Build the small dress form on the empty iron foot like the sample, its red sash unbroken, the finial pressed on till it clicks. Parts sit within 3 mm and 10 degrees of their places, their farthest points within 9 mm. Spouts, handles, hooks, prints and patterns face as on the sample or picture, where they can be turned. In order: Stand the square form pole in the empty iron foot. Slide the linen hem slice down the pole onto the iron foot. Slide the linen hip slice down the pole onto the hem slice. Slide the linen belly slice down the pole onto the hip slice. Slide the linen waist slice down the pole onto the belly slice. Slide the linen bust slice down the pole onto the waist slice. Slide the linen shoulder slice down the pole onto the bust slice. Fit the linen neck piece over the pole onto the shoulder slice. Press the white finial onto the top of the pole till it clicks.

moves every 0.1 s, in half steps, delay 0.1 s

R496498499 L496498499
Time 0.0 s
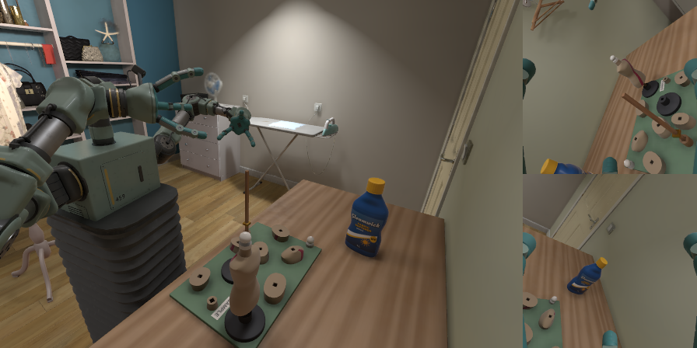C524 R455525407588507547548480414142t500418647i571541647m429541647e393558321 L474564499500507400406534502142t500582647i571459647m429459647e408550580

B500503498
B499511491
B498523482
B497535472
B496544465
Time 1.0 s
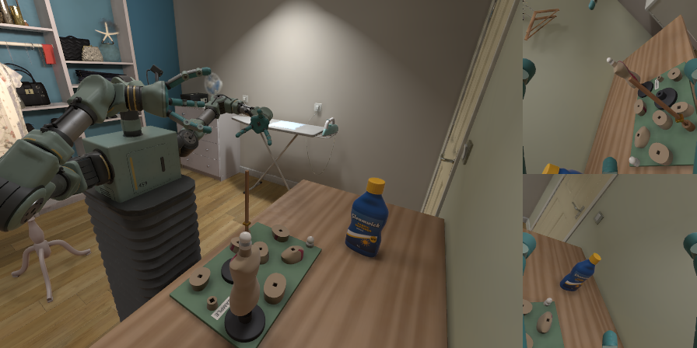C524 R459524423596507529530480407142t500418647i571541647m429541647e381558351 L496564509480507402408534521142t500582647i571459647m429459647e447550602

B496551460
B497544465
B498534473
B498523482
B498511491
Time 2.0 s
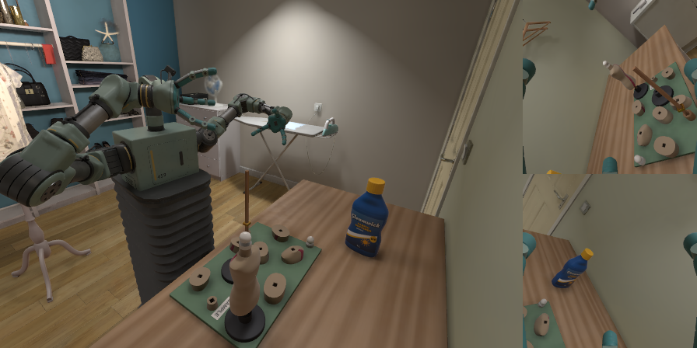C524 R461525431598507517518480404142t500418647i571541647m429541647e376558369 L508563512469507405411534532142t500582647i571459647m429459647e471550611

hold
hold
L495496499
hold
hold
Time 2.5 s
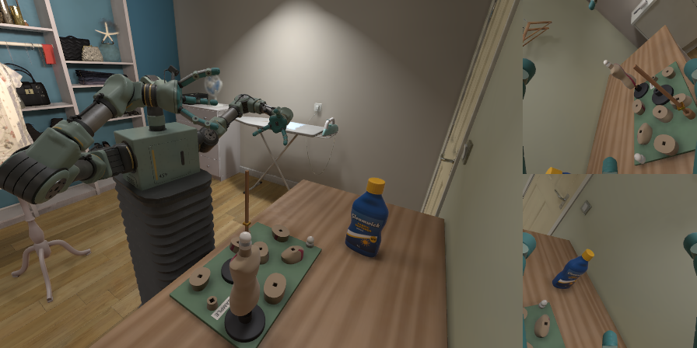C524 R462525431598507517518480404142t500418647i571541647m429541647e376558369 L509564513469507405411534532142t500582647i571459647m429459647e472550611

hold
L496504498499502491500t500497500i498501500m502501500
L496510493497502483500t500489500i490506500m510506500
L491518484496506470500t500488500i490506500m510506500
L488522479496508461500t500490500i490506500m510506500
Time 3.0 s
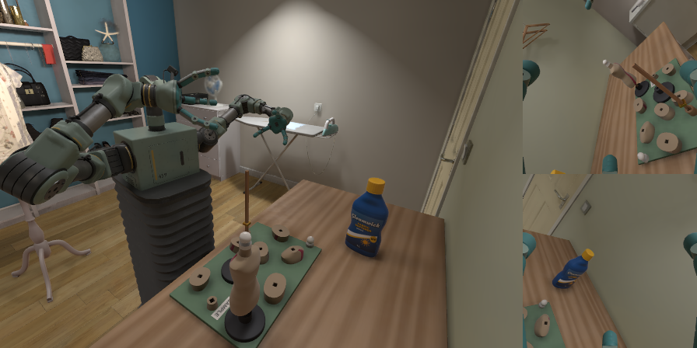C524 R462525431598507517518480404142t500418647i571541647m429541647e376558369 L509565511468508406415541532129t500573647i563464647m437464647e473552611

L488526475495510455500t500493500i491505500m509505500
L488528475494510453500t500494500i490506500m510506500
L488530475494510453500t500495500i490506500m510505500
L488528475494510453500t500494500i490505500m510505500
L488528475494512453500t500493500i490506500m510506500
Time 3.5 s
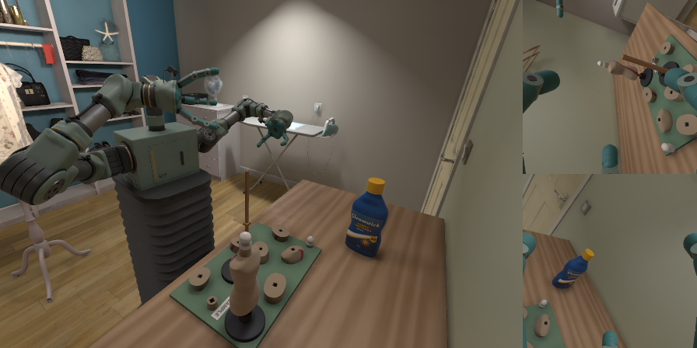C524 R462525431598507517518480404142t500418647i571541647m429541647e376558369 L507573505465516408440571536100t500562647i548472647m452472647e477558611

L488528475494512453500t500492500i490506500m510506500
L486528476494514453500t500492500i490506500m510506500
L488528475492514454500t500492500i490506500m510506500
L489528476493514456500t500491500i490506500m510506500
L489528476493514456500t500492500i489506500m511506500
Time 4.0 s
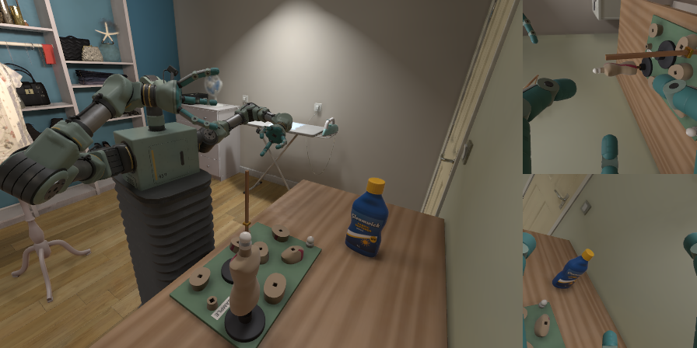C524 R462525431598507517518480404142t500418647i571541647m429541647e376558369 L505580500463524410472589536069t500549647i534481647m466480647e483563609

L489528476493516456500t500489500i489506500m511506500
L486530476492516454500t500488500i495503500m505503500
L488530475490518455500t500488500i495503500m505503500
L488528475491518457500t500487500i497502500m503502500
L489528476491518457500t500496499i494504498m506504498
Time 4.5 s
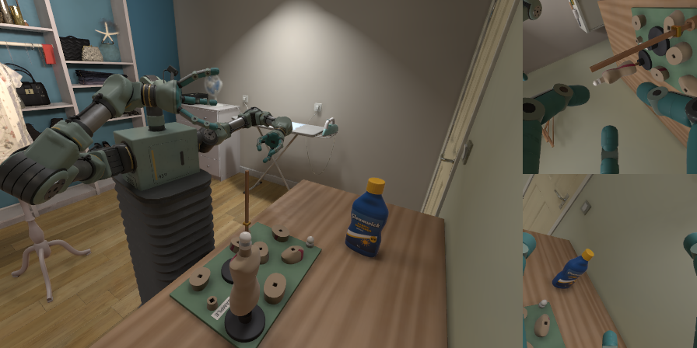C524 R462525431598507517518480404142t500418647i571541647m429541647e376558369 L503587495460531414507595531043t500532647i525486647m475486647e488569606

L489528476491518457500t500487495i481511492m519511492
L487528477491520457500t500497499i497502499m503502499
L486528476491520457500t500487497i488507495m512507495
L489528476491520457500t500501503i509494504m491495504
L489528476491522457500t500502502i508495503
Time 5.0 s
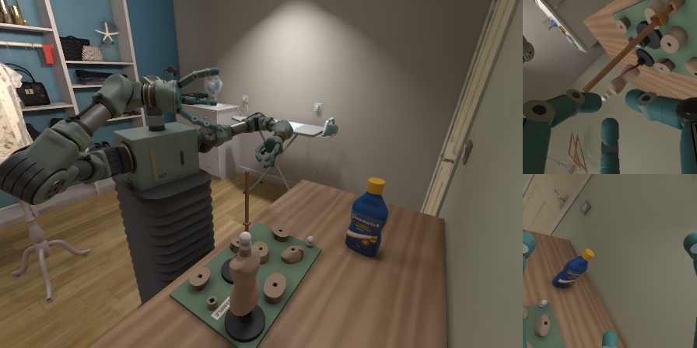C524 R462525431598507517518480404142t500418647i571541647m429541647e376558369 L501593490459538417539590522019t500522644i514492643m486492643e494576602

L489528476490522459500
L486528476490524459500
L488528475490522459500
L488528475489524458500m499499500
L489528476490524459500
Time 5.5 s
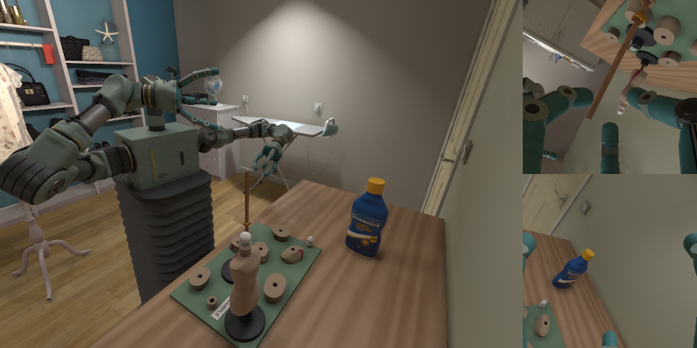C524 R462525431598507517518480404142t500418647i571541647m429541647e376558369 L499600485458544421567574506037t500527647i523487647m477487647e499585597

L489528476490526459500
L489528476490526459500
L488528475489526460500
L486528476490526462500e522528466
L486528476490526462500
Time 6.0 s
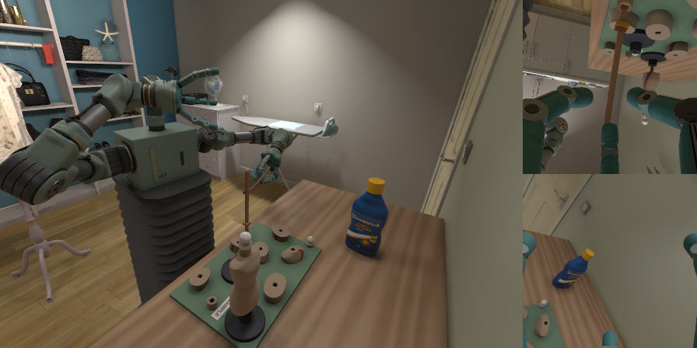C524 R462525431598507517518480404142t500418647i571541647m429541647e376558369 L497607479457551425585551486038t500527647i523487647m477486647e504593590

L487528477490528462500
L489528476490528462500
L489528476490530462500
L490526475490530462500
L489528476488530463500
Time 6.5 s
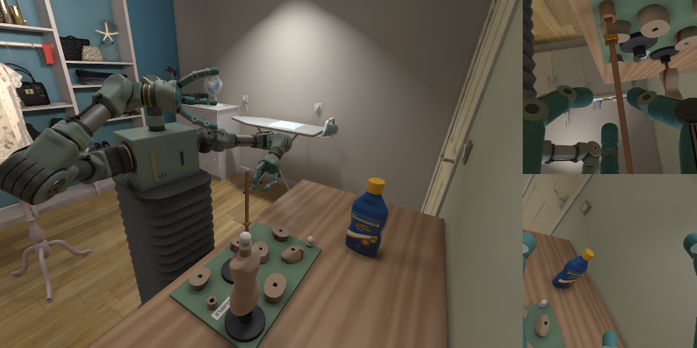C524 R462525431598507517518480404142t500418647i571541647m429541647e376558369 L496614474457557430590523463038t500527647i523487647m477486647e508598582

L489528476489530465500
L487528477489530465500
L486528476489532465500
L489528476489532465500
L488528475489532465500
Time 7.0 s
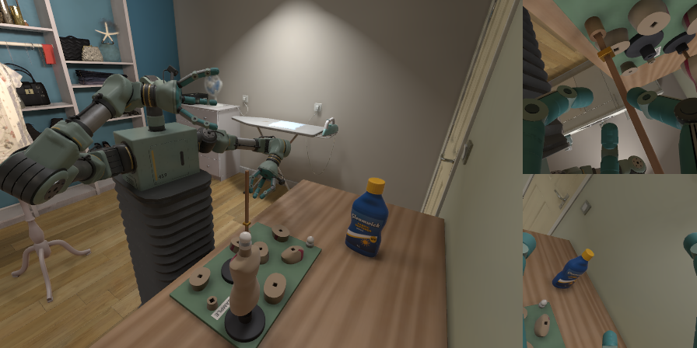C524 R462525431598507517518480404142t500418647i571541647m429541647e376558369 L494621469457563435581496442038t500527647i523487647m477486647e512603575

L489526476490532467500
L489528476490532467500
L489526476490534467500
L489526476489534469500
L489522481491528473500
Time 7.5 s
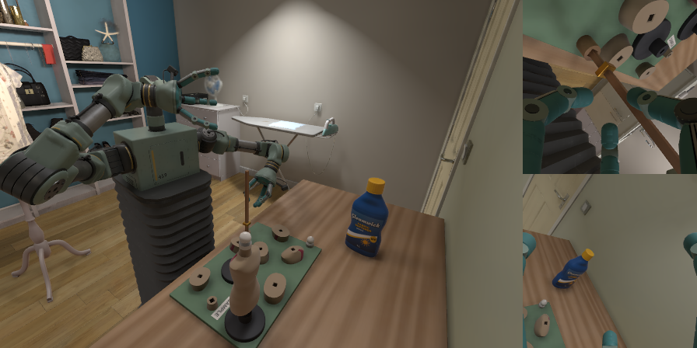C524 R462525431598507517518480404142t500418647i571541647m429541647e376558369 L492627464458569441560473425038t500527647i523487647m477486647e514606567

L491518484492522479500
hold
L496502498499506494500
hold
hold
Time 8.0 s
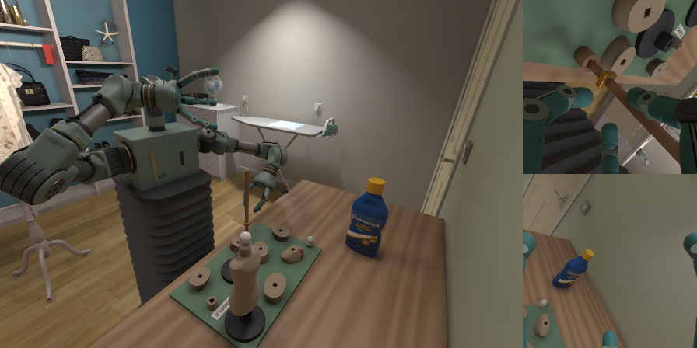C524 R462525431598507517518480404142t500418647i571541647m429541647e376558369 L491630462459571443550465421038t500527647i523487647m477486647e515607564

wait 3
L496496500
hold
L494494501
L496496500
hold
hold
L495506496
L491516489
